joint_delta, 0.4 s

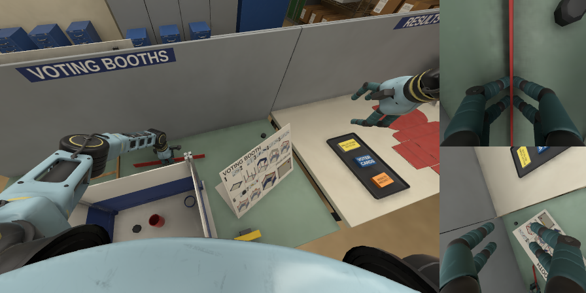R joints 113 89 -97 119 -102 79 32, 487 -397 478, 52 -7 -85, -85 0 -52, 56, tips 19 -37 131, 19 36 131, -19 36 131, -19 -36 131. L joints 63 32 -114 47 98 -46 30, 510 321 30, 1 0 -100, -97 -23 -1, 0, tips 19 5 130, 19 -8 130, -19 -8 130, -19 5 130. Torso joints 811. Base. Camera 125 4 779, 55 4 -83, 7 -100 0

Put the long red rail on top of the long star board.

R501500501499501502499501t500499500i500500500m500500500r500499500 L638589451717451447609501t500475483i500536472m500536472r500465472 T499 B500500500
